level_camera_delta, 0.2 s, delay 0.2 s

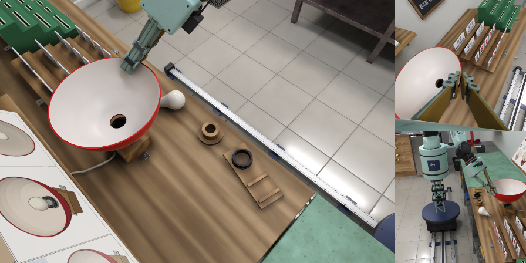R -189 472 468, -65 76 -7, 31 35 88, 6. Camera 670, -6 86 50, 100 7 0

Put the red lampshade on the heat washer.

R500510500500500499494
